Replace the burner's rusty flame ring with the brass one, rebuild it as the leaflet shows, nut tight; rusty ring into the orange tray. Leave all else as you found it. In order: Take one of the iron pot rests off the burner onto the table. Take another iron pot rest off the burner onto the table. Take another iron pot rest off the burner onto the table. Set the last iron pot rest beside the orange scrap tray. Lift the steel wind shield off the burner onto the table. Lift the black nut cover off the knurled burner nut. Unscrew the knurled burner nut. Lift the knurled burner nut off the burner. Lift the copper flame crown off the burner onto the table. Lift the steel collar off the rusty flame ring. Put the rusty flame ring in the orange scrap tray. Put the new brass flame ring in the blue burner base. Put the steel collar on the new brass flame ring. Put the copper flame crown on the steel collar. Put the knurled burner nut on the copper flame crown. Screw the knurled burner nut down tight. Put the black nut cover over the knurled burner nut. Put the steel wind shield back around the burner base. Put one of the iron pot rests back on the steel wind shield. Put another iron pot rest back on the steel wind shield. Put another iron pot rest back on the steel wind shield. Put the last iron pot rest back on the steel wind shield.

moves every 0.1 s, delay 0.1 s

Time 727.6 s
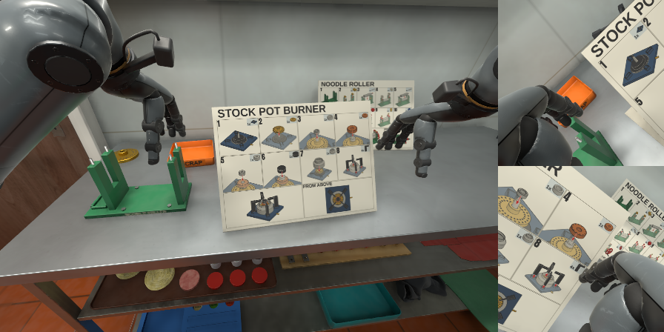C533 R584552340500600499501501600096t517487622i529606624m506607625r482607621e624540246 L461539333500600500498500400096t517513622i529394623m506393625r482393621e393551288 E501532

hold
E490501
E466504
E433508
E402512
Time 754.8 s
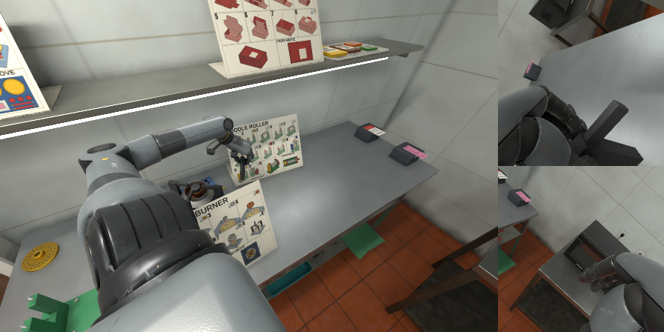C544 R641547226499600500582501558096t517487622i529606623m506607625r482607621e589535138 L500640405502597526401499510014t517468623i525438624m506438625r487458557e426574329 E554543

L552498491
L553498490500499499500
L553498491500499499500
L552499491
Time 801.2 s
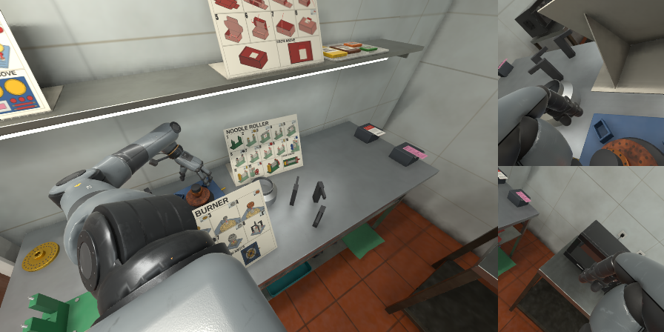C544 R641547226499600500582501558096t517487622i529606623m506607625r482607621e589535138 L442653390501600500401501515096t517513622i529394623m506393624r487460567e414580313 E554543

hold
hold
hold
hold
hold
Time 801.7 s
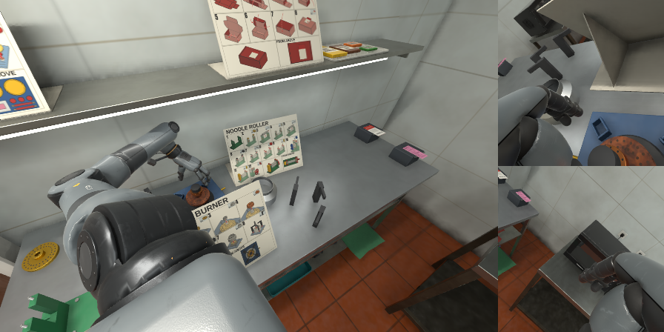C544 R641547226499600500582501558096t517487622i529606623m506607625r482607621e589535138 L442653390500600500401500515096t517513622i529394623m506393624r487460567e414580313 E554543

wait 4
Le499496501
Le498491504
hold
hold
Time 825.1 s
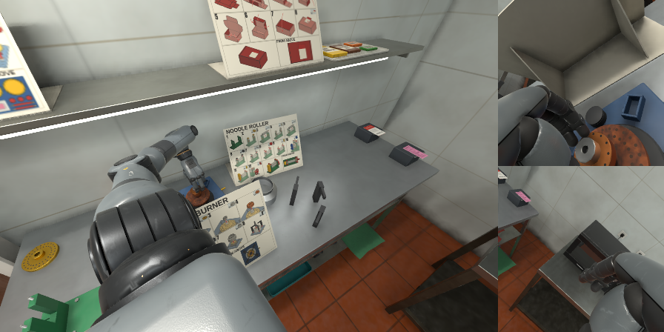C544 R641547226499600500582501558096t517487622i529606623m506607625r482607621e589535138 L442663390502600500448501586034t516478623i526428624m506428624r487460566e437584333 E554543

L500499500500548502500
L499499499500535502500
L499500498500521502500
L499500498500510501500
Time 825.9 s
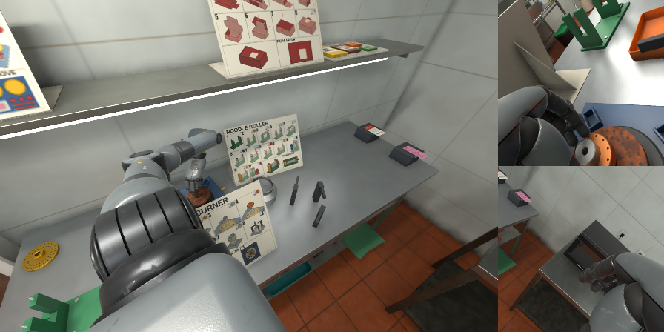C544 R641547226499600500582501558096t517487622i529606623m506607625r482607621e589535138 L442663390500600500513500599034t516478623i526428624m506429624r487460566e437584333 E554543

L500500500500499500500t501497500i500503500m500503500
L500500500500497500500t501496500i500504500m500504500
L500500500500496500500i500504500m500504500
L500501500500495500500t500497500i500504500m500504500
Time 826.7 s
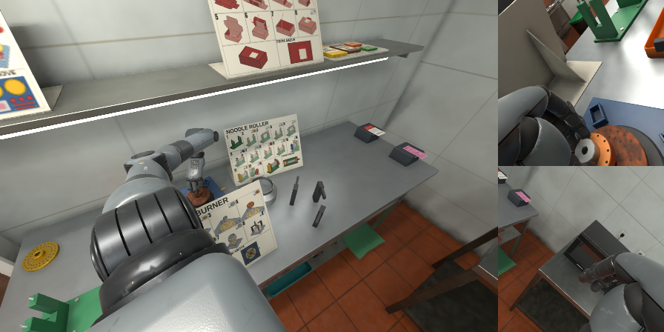C544 R641547226499600500582501558096t517487622i529606623m506607625r482607621e589535138 L442663390500600501480499598024t517473623i526430625m506435625r487460566e438584333 E554543

L499500500500450500500t500497500
L498500500501448500500t501495499i500503499m500503499
L498500498501448499500t502483495i499509498m500509497r500500498
L498499497501448499500t504472489i499515496m500515494r500500497
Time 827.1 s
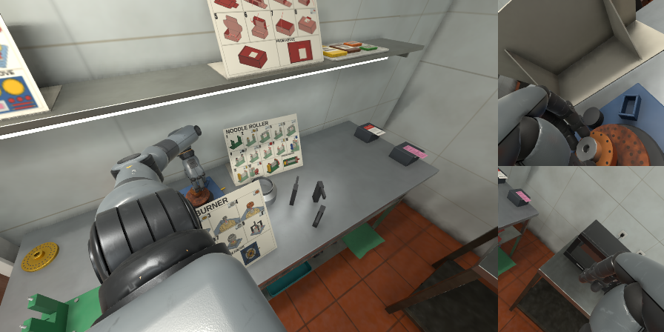C544 R641547226499600500582501558096t517487622i529606623m506607625r482607621e589535138 L442664390499600500423499563022t516471623i526431624m506435624r487460566e426584325 E554543

L499499497501448499500t505470488i499515496e459495458
L499499497501449500500t506470488i499515496m500513495r500500497
L500499497501449500500r500500497
L501499497501450500500
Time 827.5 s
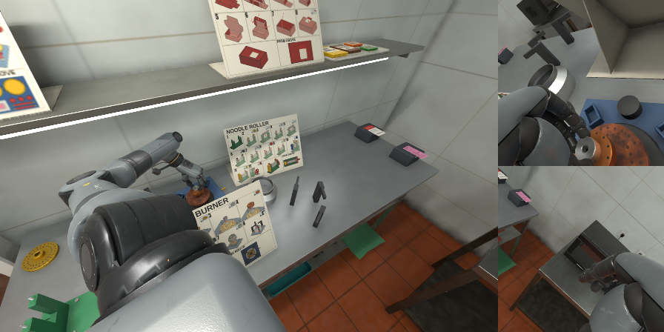C544 R641547226499600500582501558096t517487622i529606623m506607625r482607621e589535138 L441664390499600500401499490017t514469623i525433624m506438623r487460563e411582307 E554543

L501499497501455500500t507470487m500513494r500500497
L501499497501461500500
L502500497501465500500e489493476
L503499498501473499500i499516495r500499498
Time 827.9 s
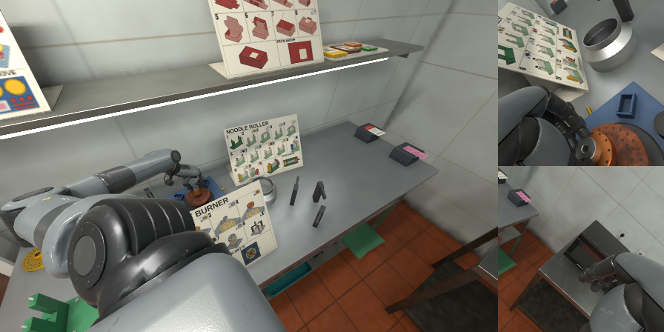C544 R641547226499600500582501558096t517487622i529606623m506607625r482607621e589535138 L441664390499600499428499431017t515469623i525433624m506438624r487460560e404577295 E554543

L503499498501481499500
L504499499501491500500
Lr500499499
hold
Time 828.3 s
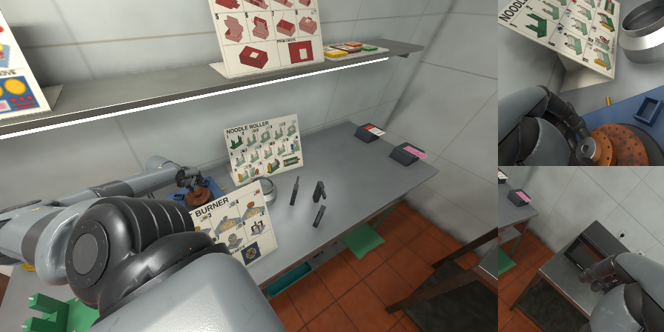C544 R641547226499600500582501558096t517487622i529606623m506607625r482607621e589535138 L441663389500600500447500415017t515469623i525433624m506438624r487459558e403579291 E554543

hold
L503498498t505479493i499511497m500509496r500499499
L502498497500503500500t501494498i500503499m500503499r500501500
L502498497500505500500t500501500i500499500m500499500r500501500
L502498498500506501500t500501500i500499500m500499500r500501501
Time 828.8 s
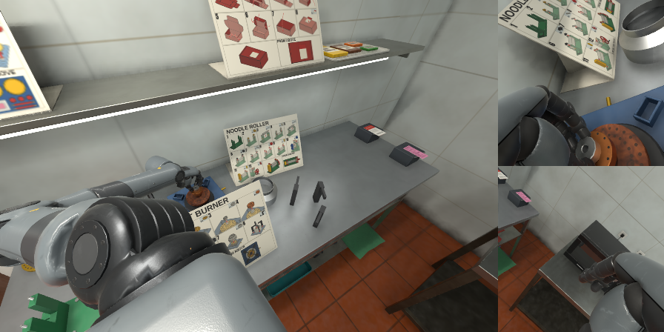C544 R641547226499600500582501558096t517487622i529606623m506607625r482607621e589535138 L441663389501600500445500417019t515470623i525432624m506438624r487458557e403578291 E554543

L502499498500510501500t500502500i500499500m500498500
L502499498500517501500t500502500i500498500m500498500
L500500499499525501500t501507500i501494500m500494500r500500502e506504513
L500500500499532500500i501494500m500493500r500501505
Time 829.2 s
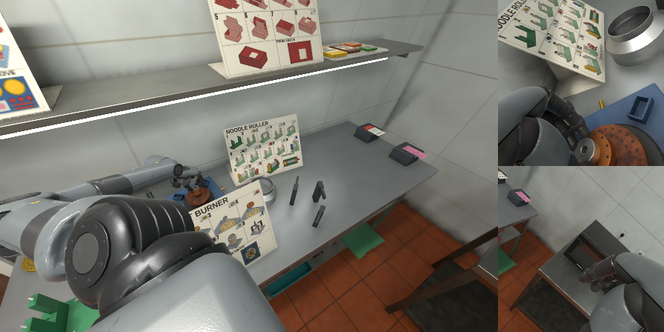C544 R641547226499600500582501558096t517487622i529606623m506607625r482607621e589535138 L441663389499600500426499433026t515473623i526429625m506433624r487459558e404577296 E554543

L501500501499537499500t502505501i500496500m500493500r500501506
L500499502499544500500i500501500r500501506
L500499502499550500500i500503500m500499500r500500504
L500499503499552500500i500504500m500501500r500500503
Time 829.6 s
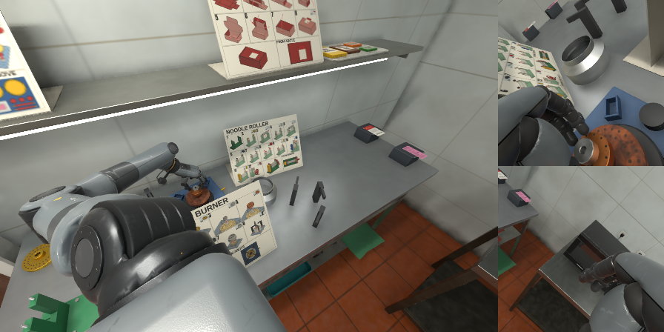C544 R641547226499600500582501558096t517487622i529606623m506607625r482607621e589535138 L441663390500600500402500482036t516478624i526426625m506427624r487460564e413583309 E554543

L500500503499552500500
L500500502499552501500i500501500
L500499501499552502500
L500498501499552502500
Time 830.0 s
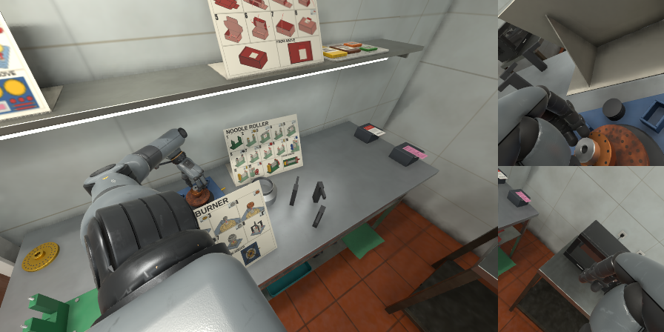C544 R641547226499600500582501558096t517487622i529606623m506607625r482607621e589535138 L442664390501600501418501558034t517478624i526429625m506428624r487460566e430584327 E554543

L500499501500552502500
L500499501500551502500
L500499500499548502500
L500499499500537502500
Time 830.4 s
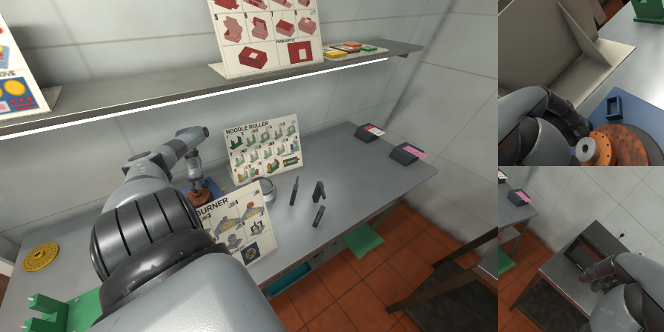C544 R641547226499600500582501558096t517487622i529606623m506607625r482607621e588535138 L442663390501600500483500598034t517478624i526428625m506428624r487460567e439584334 E554543

L499500498500523502500
L499500499500510501500
hold
hold
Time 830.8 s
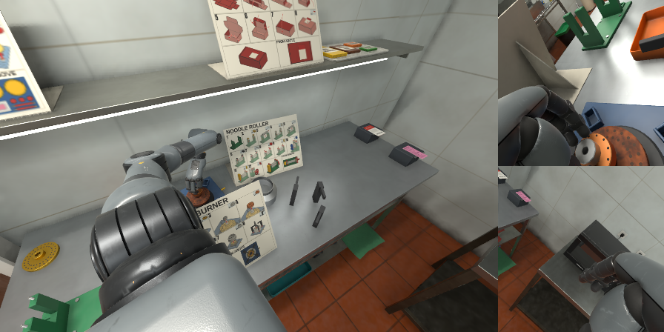C544 R641547226499600500582501558096t517487622i529606623m506607625r482607621e589535138 L442663390500600500512500599034t517478624i526428625m506428624r487460567e438584334 E554543

L500501500
hold
Lt500495500i500503500m500503500
Lt500494500i500505500m500505500
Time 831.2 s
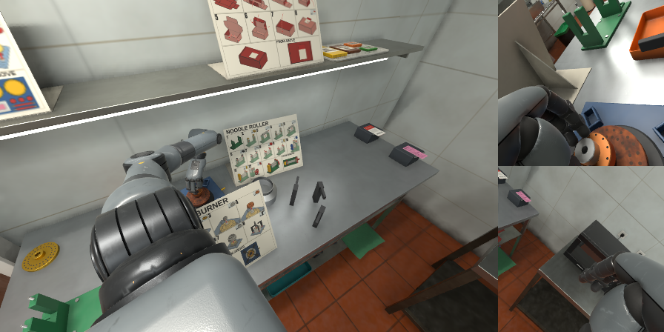C544 R641547226499600500582501558096t517487622i529606623m506607625r482607621e589535138 L442663390500600500512500599031t517476624i526430625m506429624r487460567e438584333 E554543

L500500500500498500500t500494500
L500500500500496500500t500495500i500505500m500505500
L500500501500494500500t500495500i500499500m500505500
L500501500500490500500t500500499
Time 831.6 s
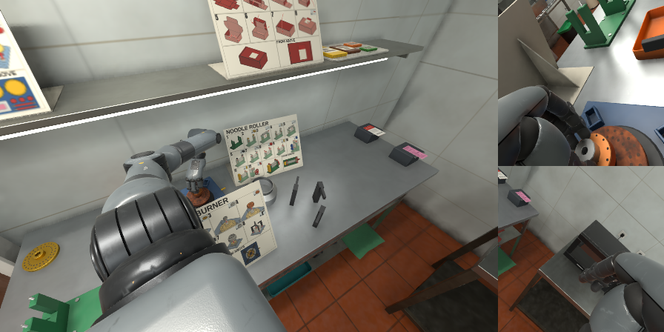C544 R641547226499600500582501558096t517487622i529606623m506607625r482607621e589535138 L442663390500600500506500600023t516472624i525432625m506434625r487460567e438584334 E554543

L500501500500482500500t501492498i500505499m500503499
L499500500501467500500t502481494i499513497m500507497r500500497
L498500500501454500500t503480494i499512497e489498495
L498500500500450500500t504478493i499512497m500507497r500500497
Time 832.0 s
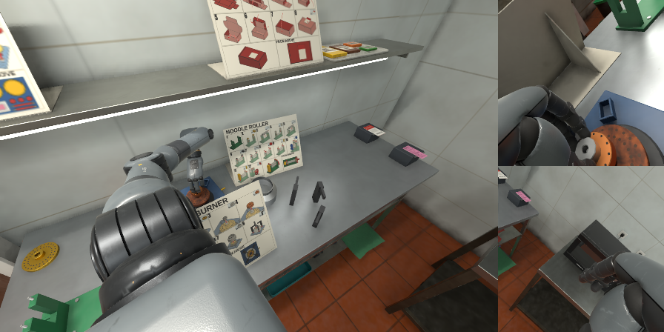C544 R641547226499600500582501558096t517487622i529606623m506607625r482607621e588535138 L442664390500600500460499592019t515470623i525433625m506437624r487460564e436584332 E554543

L498500499500449500500t505476491i499513496m500508496r500500497
L499500499501448499500t505473489i499515495m500510495r500500497
L499500498501448499500t506470488i499517495m500511495e458498462
L499499498501448500500t507469487m500511495r500500497
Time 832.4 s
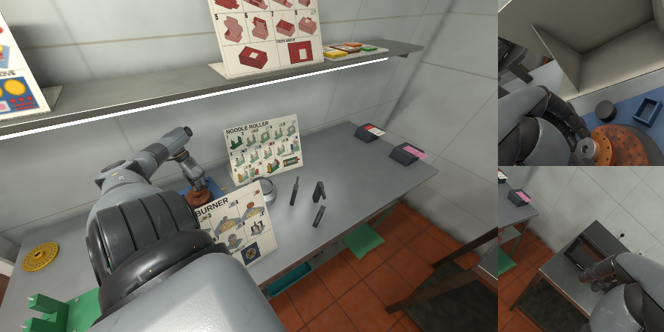C544 R641547226499600500582501558096t517487622i529606623m506607625r482607621e589535138 L442664390499600500404499527017t515469623i525433625m506437623r487460561e422584321 E554543

L500500498501448500500i499517495
L500500498501448499500r500499497e467493453
L501500497501450500500
L501500498501455500500
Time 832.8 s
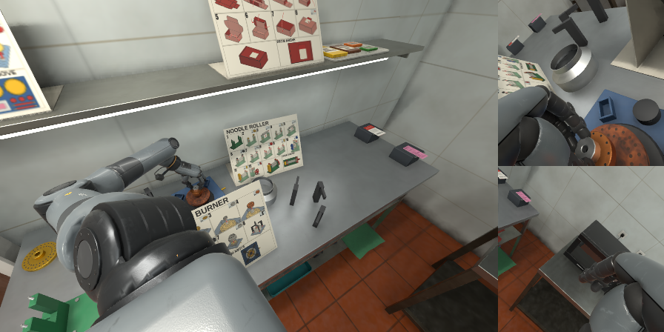C544 R641547226499600500582501558096t517487622i529606623m506607625r482607621e589535138 L441663390499600499409499460017t515469623i525433625m506437623r487459558e408580303 E554543

L502500498501461500500r500499499e485487474
L502500498501466500500e491498476
L503500499502474499500
L503500499502482500500
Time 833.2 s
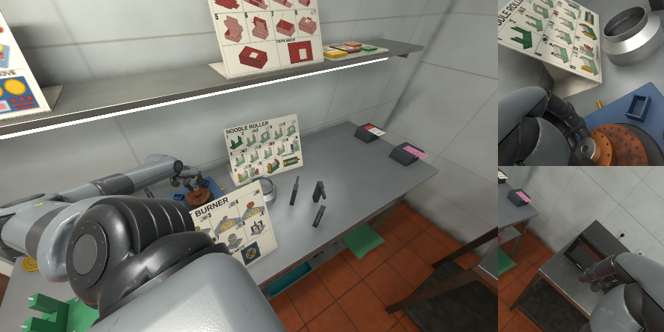C544 R641547226499600500582501558096t517487622i529606623m506607625r482607621e589535138 L441663389500600500441500420017t515469623i525433625m506437623r487458557e403579293 E554543

L503500499501492500500
L503500500500498500500
hold
hold
